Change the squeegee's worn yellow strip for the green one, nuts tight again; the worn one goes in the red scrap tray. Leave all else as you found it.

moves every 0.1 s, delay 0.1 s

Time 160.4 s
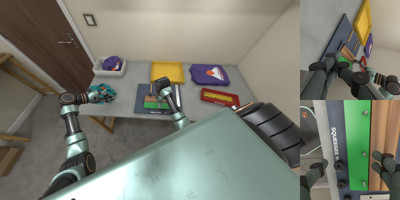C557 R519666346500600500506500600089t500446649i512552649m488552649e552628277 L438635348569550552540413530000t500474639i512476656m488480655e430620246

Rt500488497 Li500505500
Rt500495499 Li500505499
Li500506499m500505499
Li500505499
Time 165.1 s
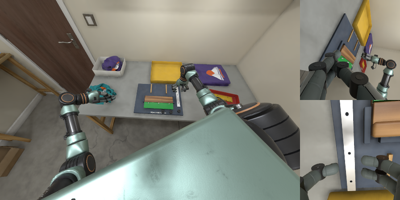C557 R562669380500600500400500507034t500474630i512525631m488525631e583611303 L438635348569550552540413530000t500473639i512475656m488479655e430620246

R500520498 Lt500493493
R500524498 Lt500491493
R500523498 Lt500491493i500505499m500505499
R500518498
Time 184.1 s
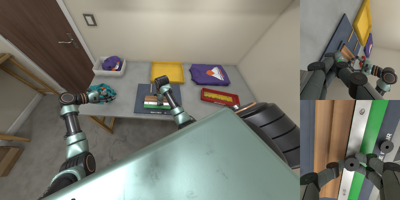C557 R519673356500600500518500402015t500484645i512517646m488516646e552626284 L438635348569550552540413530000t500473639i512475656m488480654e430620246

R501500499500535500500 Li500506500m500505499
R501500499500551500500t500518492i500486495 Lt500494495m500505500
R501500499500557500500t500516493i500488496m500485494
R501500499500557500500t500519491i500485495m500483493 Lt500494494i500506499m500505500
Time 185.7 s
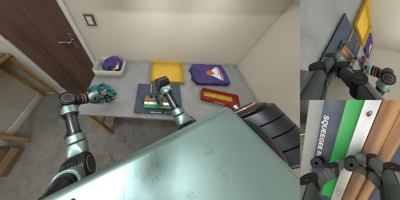C557 R519673355500600500489500599014t500484645i512516645m488516646e553626283 L438635348569550552540413530000t500473638i512475656m488480655e430620246

R499500500500558500500
R499500501500557500500 Lt500493494m500506499
R499500501500558500500 Lt500492494m500506498
R500500501500558500500 Li500506499
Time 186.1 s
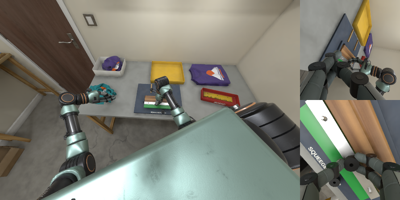C557 R519673355500600500560500580014t500484645i512516645m488516646e552626283 L438635348569550552540413530000t500474639i512476656m488480655e430620246

R500500501500558500500 Lm500505498
R500500501500557500500 Lt500493494
R500500501500558500500 Lt500494495i500506499m500505499
R501500501500559500500 Lm500505500
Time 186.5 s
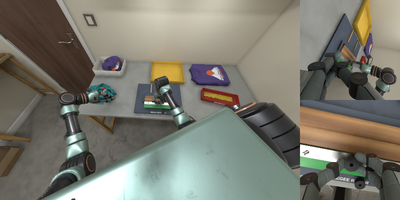C557 R519673355500600500600500507014t500484645i512516645m488516646e552626284 L438635348569550552540413530000t500473638i512476656m488480654e430620246

R501500501500557500500t500514494i500490497m500488496 Lt500494494
R501500501500557500500t500503499i500498499m500498499 Lm500505500
R501500500500551500500t500499500i500501500m500501500 Lt500493493
R501500500500529500500t500498500i500502500m500502500 Lt500494495i500506500
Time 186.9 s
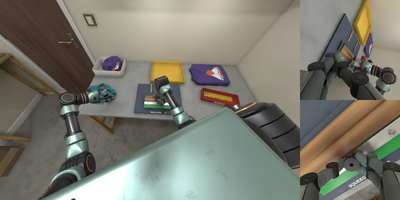C557 R519673356500600500572500431017t500483645i512517646m488517646e552626284 L438635348569550552540413530000t500474638i512476656m488480655e430620246

R501500499500503500500t500497500i500503500m500503500 Lt500492493m500505499
R500500499500473500500t500497500i500503500m500503500 Lt500492494
R500499499500452500500i500503500 Li500505500
R499498498501444500500i500501500 Li500505499m500505498
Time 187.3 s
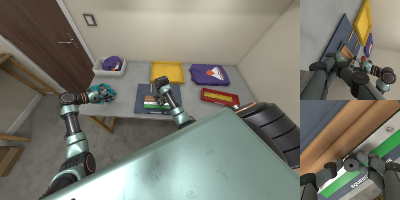C557 R519673355500600499585500447024t500479645i512521646m488521646e552626284 L438635348569550552540413530000t500474639i512476656m488481655e430620246

R500499498501442500500t500498500m500501500
R500499498500442500500t500498500i500501500m500501500 Lt500493495
R500499498500442500500t500498500m500501500 Lt500492494
R500499498500442500500i500502501 Lt500494494i500506499m500505500
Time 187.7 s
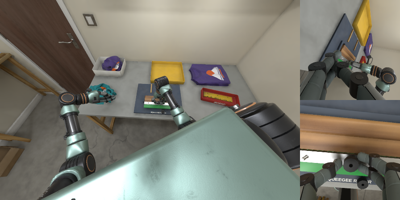C557 R519673355500600500596500529027t500477645i512522646m488522646e552626283 L438635348569550552540413530000t500473639i512476656m488481654e430620246

R501499498500442500500t500499501m500501501
R501498499500443500500 Lt500493493i500506498m500505500
R501498499500443500500t500499500m500501500 Lt500494494
R501499499500442500500 Li500505499
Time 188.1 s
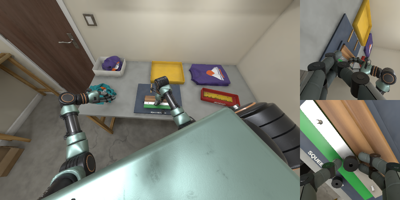C557 R519673355500600500540500592029t500476646i512523647m488523647e552626283 L438635348569550552540413530000t500474638i512477655m488480655e430620246

R501499499500443500500 Lt500493495i500505500
R501499499500444500500 Lt500493495i500505500m500505499
R501499499500443500500 Lt500493495
R501499499500443500500 Li500505500
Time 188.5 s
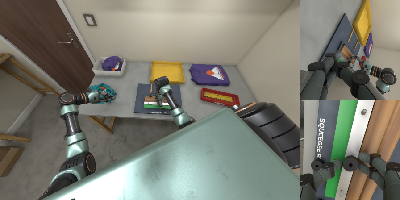C557 R519673355500600500457500590030t500476645i512523647m488523646e552626283 L438635348569550552540413530000t500474639i512477655m488481655e430620246

R501499500500443500500 Lt500494495m500505498
R501499500500442500500 Lt500494496
R501498500500442500500 Lt500489492
R501498500500442500500 Lt500493495m500504499
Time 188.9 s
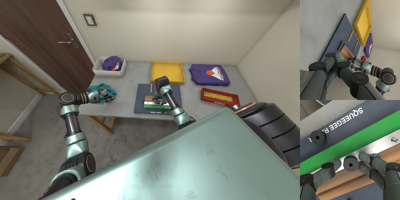C557 R520673355500600500407500538030t500476645i512523647m488523646e553626283 L438635348569550552540413530000t500474639i512476656m488481654e430620246

R500499500500442500500 Lt500493494m500505500
R500499500500444500500 Lt500494494i500506499m500505500
R500499500500443500500 Lt500495494m500505500
R500499500500442500500
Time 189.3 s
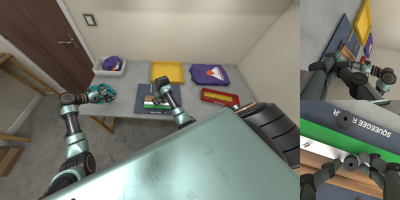C557 R520673355500600500416500446030t500476645i512523647m488523646e553626284 L438635348569550552540413530000t500474639i512476656m488480655e430620246

R500499500500442500500 Lt500493494
R499499500500442500500t500504500i500496500m500496500 Lt500493495i500505499
R499499499500443500500i500495500 Li500505498
R499499499500446500500t500505500i500495500m500496500 Li500505499m500505499
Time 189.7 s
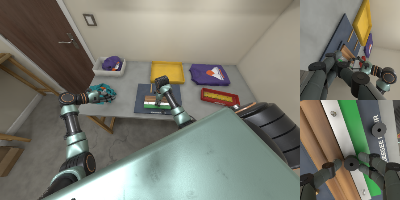C557 R519673356500600500486500401025t500479645i512520647m488521646e552626284 L438635348569550552540413530000t500474639i512477655m488481655e430620246

R500499499500464500500t500505500i500495500m500495500 Lm500505498
R500499499501486500500t500503499i500498499m500498499 Lt500494496i500505500
Rt500513494i500489495m500490496
R500499499500500500500t500526486i500478490m500479491 Lt500490491i500506500
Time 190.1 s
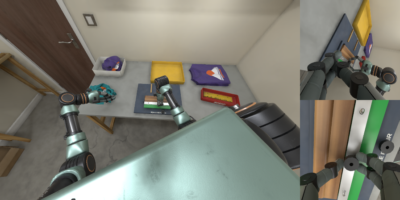C557 R519673356500600500518500402019t500481645i512518647m488518646e552626284 L438635348569550552540413530000t500473639i512476656m488481654e430620246

Rt500533480i500472487m500473488 Li500506500m500505500
R500498499500503500500t500533480i500473487m500473487 Lt500492493i500506500m500505500
R501498499500521500500t500533480i500473487m500473487
R501497499500543500500 Lt500494495i500508498
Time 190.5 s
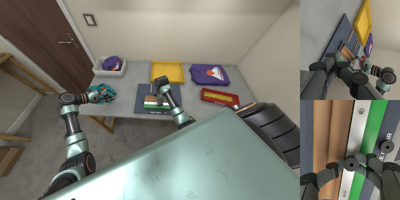C557 R519673355500600500512500401014t500484644i512516645m488516645e552626284 L438635348569550552540413530000t500473638i512475656m488480655e430620246

R501497499501554500500 Lt500494495i500506499m500505499
R501498499501558500500 Li500506499
R501498498501557500500 Lt500490491i500505499
R501498498500558500500 Lt500492494m500505498
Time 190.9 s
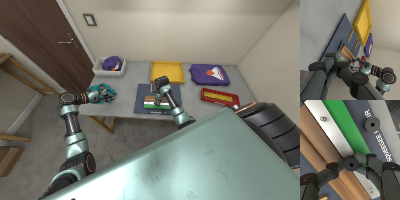C557 R519673355500600500430500429014t500484644i512516645m488516645e553626283 L438635348569550552540413530000t500474639i512476656m488480654e430620246

R501498498500557500500 Lt500493495i500506498
R501498499500558500500 Lt500494496
R500498499500557500500 Li500506499m500505499
R500498499500558500500 Lt500494495m500505500
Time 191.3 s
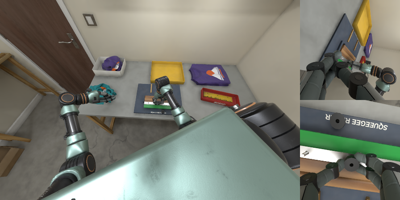C557 R520673355500600500400500506014t500484644i512516645m488516645e553626284 L438635348569550552540413530000t500473639i512476655m488480654e430620246

R499498498501557500500 Li500506500
R499498498500557499500 Lt500495495
R499498499500558500500 Li500506500
R500498499500558500500 Li500506500
